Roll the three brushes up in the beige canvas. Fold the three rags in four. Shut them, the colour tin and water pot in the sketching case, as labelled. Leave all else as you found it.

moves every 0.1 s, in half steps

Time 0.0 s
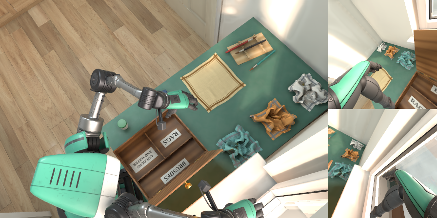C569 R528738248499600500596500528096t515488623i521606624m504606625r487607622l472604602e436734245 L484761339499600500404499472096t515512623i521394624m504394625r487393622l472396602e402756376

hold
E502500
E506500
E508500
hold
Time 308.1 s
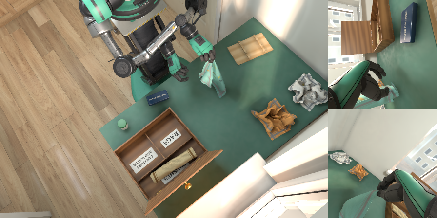C569 R517778406523594474562465429000t516540626i524551625m508549626r490543556l478542551e420775403 L487822412570571489516501599031t515476624i524430625m506430625r490460566l479461560e506803508

hold
hold
hold
hold
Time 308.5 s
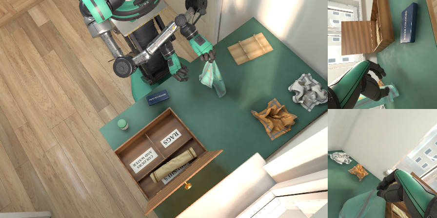C569 R517778406523594474562465429000t516540626i524551625m508549626r490543556l478542551e419775403 L487822412570571489516501599031t515476624i524430625m506430625r490460566l479461560e506803508

hold
hold
hold
hold
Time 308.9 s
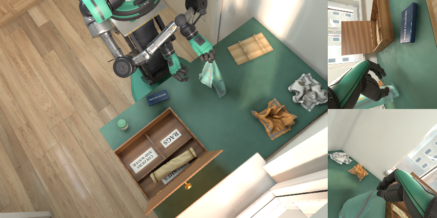C569 R517778406523594474562465429000t516540626i524551625m508549626r490543556l478542551e419775403 L487822412570571489516501599031t515476624i524430625m506430625r490460566l479461560e506803508

hold
hold
hold
L505504496499496493500
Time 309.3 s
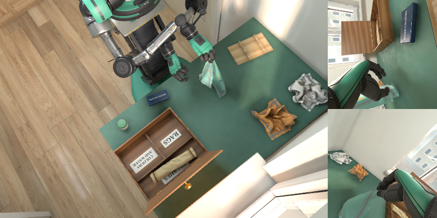C569 R517778406523594474562465429000t516540625i524551625m508549626r490543556l478542551e419775403 L487822412570570489515501599031t515476624i524430625m506430625r490460566l479461560e506803508

L509506489501492486500
L513508487501490483500
L513506487499490483500
L515508490499490483500
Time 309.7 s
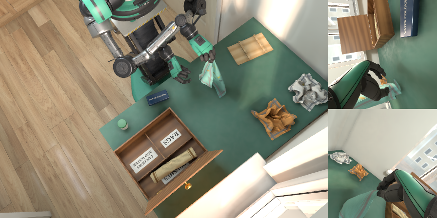C569 R517778406523594474561465429000t516540625i524551625m508549626r490543556l478542551e420775403 L489823410578563493509499600031t515476624i524430625m506430625r490460566l479461560e504803505

L516508492499490483500
L518508493500490482500
L518508493500490482500
L518506493500490482500
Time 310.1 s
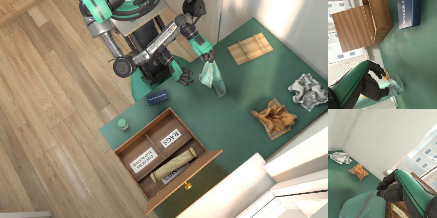C569 R517778406523594474561465429000t516540626i524551625m508549626r490543556l478542551e420775403 L494825408586551500501499600031t515476624i524430625m506430625r490460566l479461560e502803501

L517508496499490483500e500496482
L519508497499490483500
L520506499500490484500
L518506500501490483500
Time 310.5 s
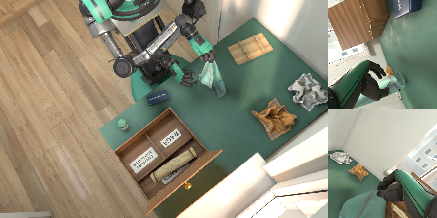C569 R517778406523594474562465429000t516540626i524551625m508549626r490543556l478542551e420775403 L498826408591540506493500600031t515476624i524430625m506430625r490460566l479461560e501802498

L517506501500490484500
L511504501499494490500
L504500502499498496500
hold
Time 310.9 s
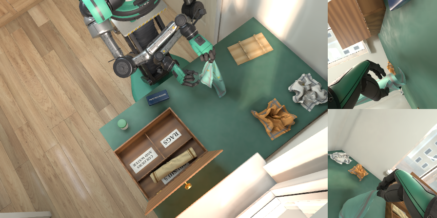C569 R517778406523594474562465429000t516540625i524551625m508549626r490543556l478542551e420775403 L500826408593534510490501599031t515476624i524430625m506430625r490460566l479461560e501802497

hold
hold
L505502503
L511504507
L513506510
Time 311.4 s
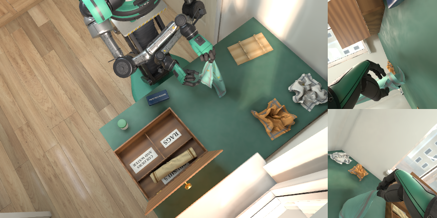C569 R517778406523594474562465429000t516540626i524551625m508549626r490543556l478542551e420775403 L501827409593534509490501599031t515476624i524430625m506430625r490460566l479461560e501802498

L513506510
L513504510
L512504511
L509502511t500495499i499502499m500502499r500500499
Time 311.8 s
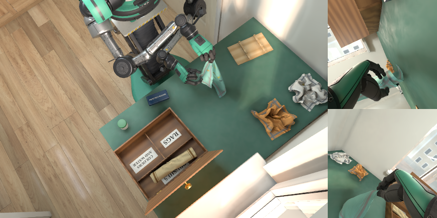C569 R517778406523594474562465429000t516540626i524551625m508549626r490543556l478542551e420775403 L504828411593534509490500599031t515476624i524430625m506430625r490460566l479461560e503802500

L508502509t500498500i500502500m500502500r501500500
L508500509t500497500i500502500r500500499
L505500509t500493499i500503500m500503500r500500498l500500498
L504498505t500497500i500503500m500504500r499500500l501500500
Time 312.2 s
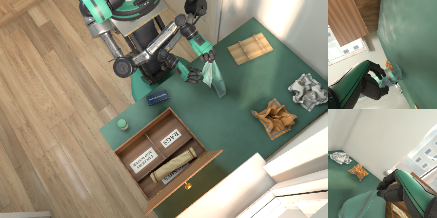C569 R517778406523594474562465429000t516540626i524551625m508549626r490543556l478542551e420775403 L505828413593534509490500599024t515472624i524433625m506433625r490460565l479461559e505803502

L502498499i500501500m500502500l501500500
L500498494t500494499i500504499m500504499r500500499l500500499
L499500493t500498500i500504500m500504500r500500501l500500501
L501500492t500497500
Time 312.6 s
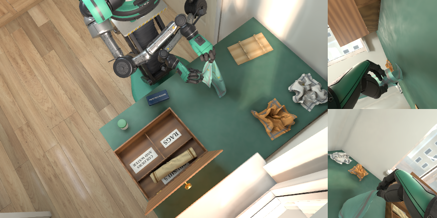C569 R517778406523594474561465429000t516540625i524551625m508549626r490543556l478542551e420775403 L505828412593534510490500599014t515467624i524437625m506438625r490460565l479461559e504802502

L501500492t500499501i500502501m500503501r500500501
L499498493i500504500m500504500
L500500494t500497500i500505500m500505500
Lt500496500i500505500m500505500
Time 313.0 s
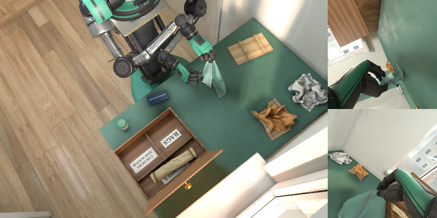C569 R517778406523594474562465429000t516540626i524551625m508549626r490543556l478542551e420775403 L506828410593534510490500599008t515465624i524442625m506443625r490460566l479461560e504802500

Lt500496500i500505500m500505500
Lt500496500i500505500m500505500
Lt500496500i500505500m500505500
Lt500496500i500505500m500505500
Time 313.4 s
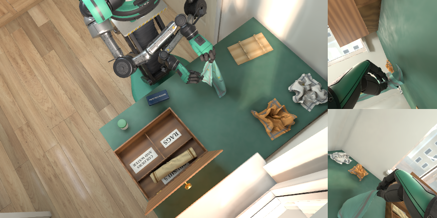C569 R517778406523594474562465429000t516540626i524551625m508549626r490543556l478542551e420775403 L505828410593534510490501599000t515462625i524447626m506448626r490460566l479461560e504802500

Lt500495500i500506499m500506500
Lt500493499i499506498
Lt500493499i499504499m500503499
Lt501488496i498505498m499505496r500500499l500500499
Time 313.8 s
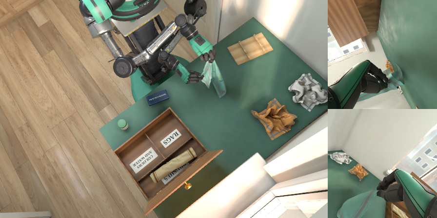C569 R517778406523594474562465429000t516540626i524551625m508549626r490543556l478542551e420775403 L505828410593534510490500599000t515462626i524450626m507450627r490460566l479461560e504802500

Lt502482493i497508497m499509494r500500497l500500497
Lt502478491i497510496m498511494l501500497
Lr500500497
Lr500500497l501499497
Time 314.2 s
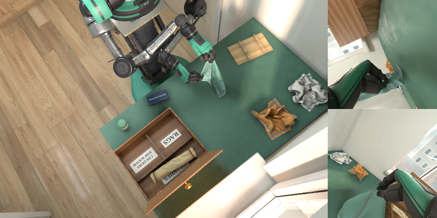C569 R517778406523594474562465429000t516540626i524551625m508549626r490543556l478542551e420775403 L505828410593534510490500599000t513459625i524452625m503451626r490460563l479461557e504802500

hold
Lr500500497
Lr500499497l500500498
Ll500500498
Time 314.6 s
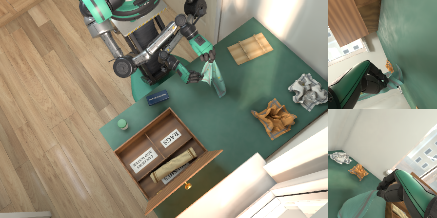C569 R517778406523594474562465429000t516540626i524551625m508549626r490543556l478542551e420775403 L505828410593534510490500599000t513459625i525452625m503451626r490460560l479460554e504802500

Lr500499497l500500498
Ll500499498
Lr500499498
hold
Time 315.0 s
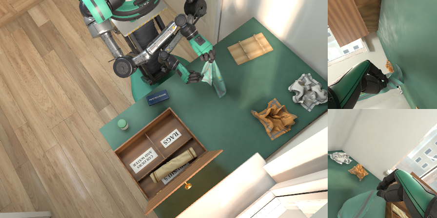C569 R517778406523594474562465429000t516540626i524551625m508549626r490543556l478542551e420775403 L505828410593534510490500599000t513459625i525452625m503451626r490459557l478459552e504802500

Lr500499499l500499499
Lr499499499
hold
R499498498500498500500 L496496501500502503500r500499499
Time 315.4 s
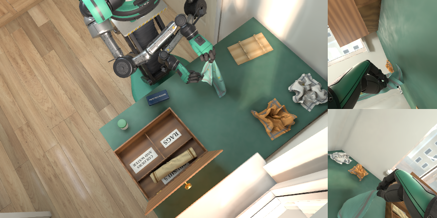C569 R517778406523594474562465429000t516540626i524551625m508549626r490543556l478542551e420775403 L505828410593534509490500599000t513459625i525452625m503451626r490458556l478458551e504802500

R499496496500494500500 L493492504502504506500
R498496491500492500500 L490490506502506509500r500499500
R498496491501490502500 L488490507502506509500
R497496490501490502500 L488488507501508510500
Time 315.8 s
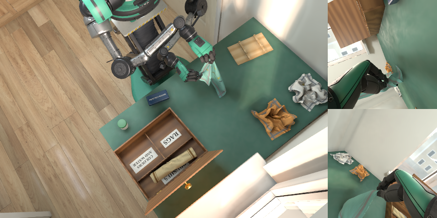C569 R517778405524594476566466433000t516540626i524551625m508549626r490543556l478542551e418775402 L503827411592540506494499600000t513459625i525452625m503451626r490457556l478458551e505802502

R497496490500488500500 L488486507502508512500
R497496487500488500500 L486486509502510514500
R496496485500486500500 L482484510502510514500
R494496484500484503500 L481480511503512516500
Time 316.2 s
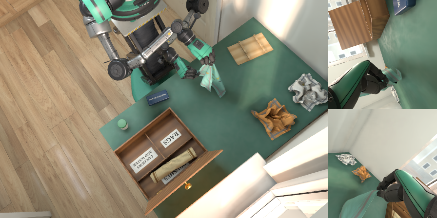C569 R516777402526594478572466439000t516540626i524551625m508549626r490543556l478542551e414775400 L500824413587549500501497600000t513459624i525452625m503451626r490457556l478458551e507802506

R494498484500482503500 L479478512503514519500
R495496481500480500500 L478474514502514522500
R493496480500478500500 L475472513504516523500
R490496479501476502500e465488480 L475468513505518525500e518494516
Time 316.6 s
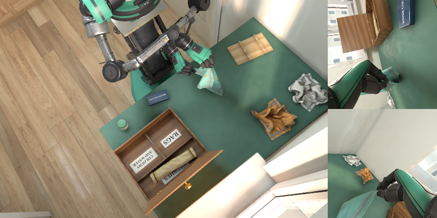C569 R515776398527594482581467451000t516540625i524550625m508549626r490543556l478542551e408774397 L495819415578562492513496599000t513459624i524452625m503451626r490457556l478458551e509802509

R491498476501474502500 L473466515503518526500e520492515
R489500475500472503500 L473464515503518529500
R489500475500472503500 L473462515504520530500
R488500476500472503500 L473460515504522530500
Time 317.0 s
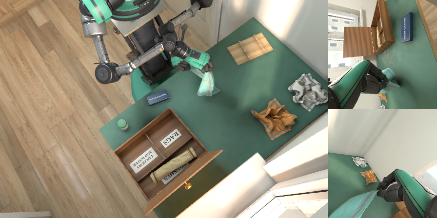C569 R513776394529595488589469467000t516540625i524550625m508549626r490543556l478542551e401772394 L488812418563576484528497596000t513459624i524452625m503451626r490457556l478458551e513801512

R488502476501470502500 L473456515504522530500
R485504476501470502500 L475456513506522532500
R485504476500470503500 L475456511504522533500
R485504479500470503500 L475456508503522531500
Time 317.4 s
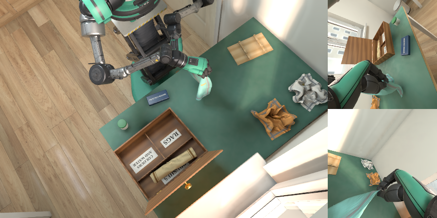C569 R510777389529596494595471487000t515540625i524550625m508549626r490543556l478542551e395769391 L482803421541589478543502590000t513459624i524452625m503451626r490457556l478458551e515800514

R486506480501472502500 L478456508504522530500t504481493
R485508482501472502500 L480456507504520530500
R486508483501472502500 L480458507503520529500
R486506486500474503500 L481460505503520526500
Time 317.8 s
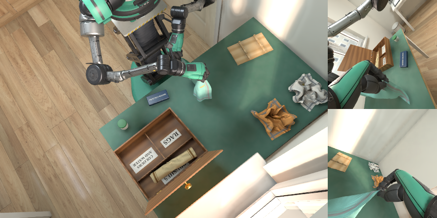C569 R507779386529596501596471506000t515540625i524550625m508550626r490543556l478542551e392768391 L477795422519595476555510583000t513459624i525452625m503450626r490457556l478458551e516799513

R484506487500478503500 L484462503505518525500
R485506489500480503500 L488466502504516523500
R487508490501480502500 L488470502502514522500
R488506492501482502500 L490474501503512519500
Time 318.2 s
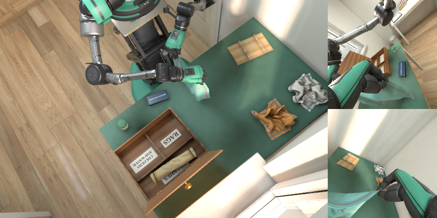C569 R504780384527596505594473520000t515540625i524550625m508550626r490543556l478542551e392768390 L474788423501597477562517577000t513459624i525452625m503450626r490457556l478458551e517798510

R489504493501484502500 L490476501504512517500
R491504495500486503500 L492478499503510516500
R492504496498486501500 L493480501502510514500
R492504496500488500500 L494482500502508512500
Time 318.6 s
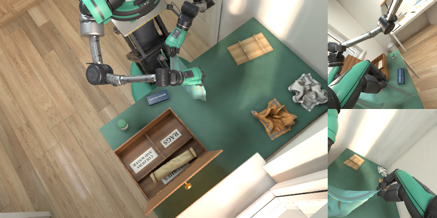C569 R502781383525596507592474528000t515540625i524550625m508550626r490543556l478542551e392767390 L472784423490597479565522573000t513458624i525452625m503450626r490457556l478458551e516798507

R492504496500490500500 L494484500501508510500
R493504498501492502500 L496486498501506510500
R495502497501492502500 L496488498501506507500
L497492500501504504500
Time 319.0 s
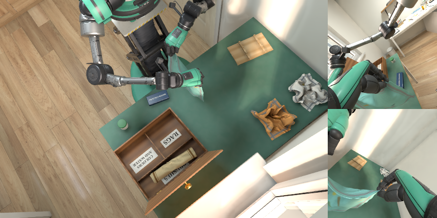C569 R501782382525596510590474534000t515540625i524550625m508550626r490543556l478542551e393768390 L470781422483597481567526569000t513458624i525452625m503450626r490457556l478458551e516798505

hold
hold
hold
hold
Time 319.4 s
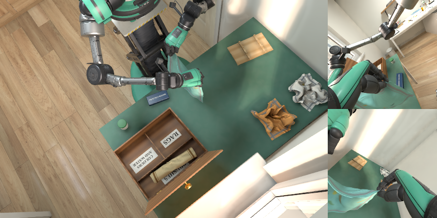C569 R501782382525596510590474535000t515540625i524550625m508550626r490543556l478542551e393767390 L470781422482597481567526569000t513458624i525452625m503450626r490457556l478458551e516797505

R498500501
hold
hold
hold
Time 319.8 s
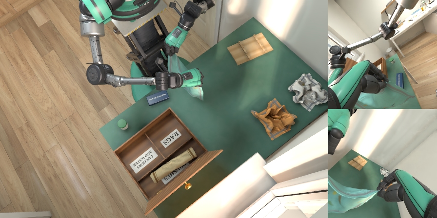C569 R501782382525596510590474535000t515540625i524550625m508550626r490543556l478542551e393768390 L470781422482597481567526569000t513458624i525452625m503450626r490457556l478458551e515798505

hold
hold
hold
hold
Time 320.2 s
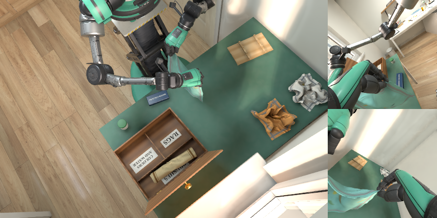C569 R501782382525596510590474535000t515540625i524550625m508550626r490543556l478542551e393768390 L470781422482597481567526569000t513458624i525452625m503450626r490457556l478458551e516798505

hold
hold
hold
hold
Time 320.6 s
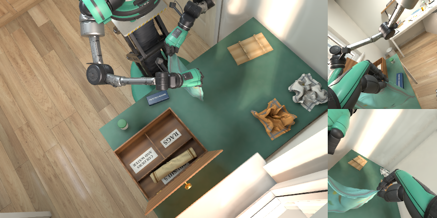C569 R501782382525596510590474535000t515540625i524550625m508550626r490543556l478542551e393768390 L470781422482597481567526569000t513458624i525452625m503450626r490457556l478458551e516797505

hold
hold
hold
hold
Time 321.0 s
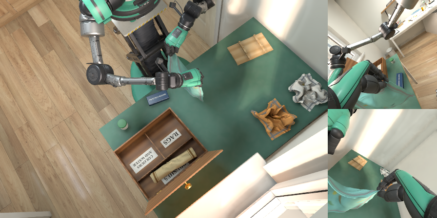C569 R501782382525596510590474535000t515540625i524550625m508550626r490543556l478542551e393768390 L470781422482597481567526569000t513458624i525452625m503450626r490457556l478458551e516797505

hold
hold
hold
hold
R496502498 L494502500
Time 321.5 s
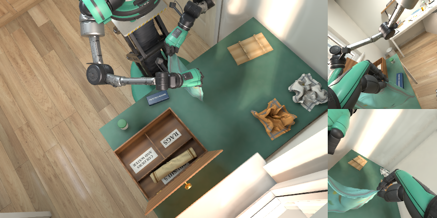C569 R501782382525596510590474535000t515540625i524550625m508550626r490543556l478542551e393768390 L470781422482597481567526569000t513458624i525452625m503450626r490457556l478458551e516797505

R491506495 L487506497
R486508493 L483508499
R486508493 L483508499
R486506493 L483508499
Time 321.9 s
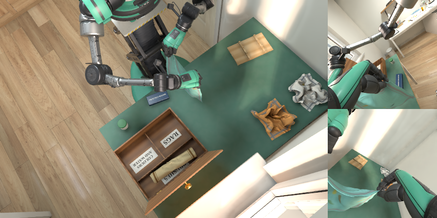C569 R499783381525596510590474535000t515540625i524550625m508550626r490543556l478542551e391768391 L468782422482597481567526569000t513458624i525452625m503450626r490457556l478458551e514798505

R488506492 L485508497
R488508492498500501500 L485506497
R486508493 L485506497
R486508493 L483508499
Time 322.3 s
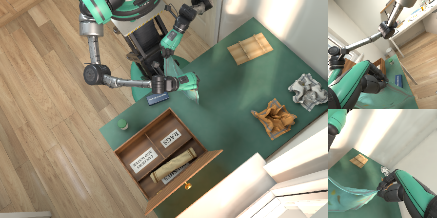C569 R496785379524597509590474535000t515540625i524550625m508550626r490543556l478542551e389769391 L465784421482597481567526569000t513458624i525452625m503450626r490457556l478458551e513799504

R488508495 L483508499
R488508495 L483508499
R489506493 L485506497
R493504495 L490504498
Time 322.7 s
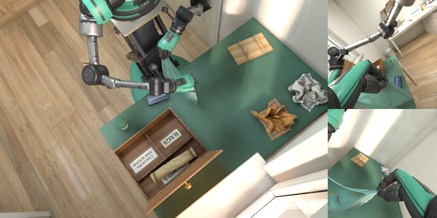C569 R493787378524597509590474535000t515540625i524550625m508550626r490543556l478542551e386769391 L461786421482597481567526569000t513458624i525452625m503450626r490457556l478458551e512800504

hold
hold
hold
hold
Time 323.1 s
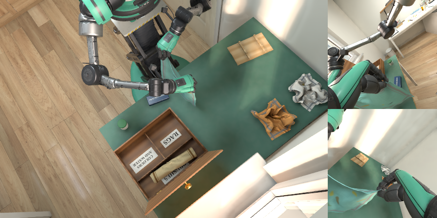C569 R493787378524597509590474535000t515540625i524550625m508550626r490543556l478542551e386769391 L461786421482597481567526569000t513458624i525452625m503450626r490457556l478458551e512800504

hold
hold
hold
hold
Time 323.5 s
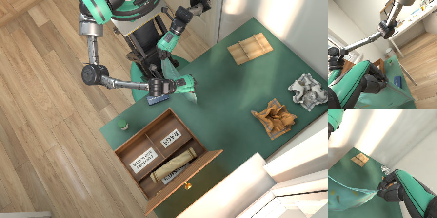C569 R493787378524597509590474535000t515540625i524550625m508550626r490543556l478542551e386769391 L461786421482597481567526569000t513458624i525452625m503450626r490457556l478458551e512800504

hold
hold
hold
hold
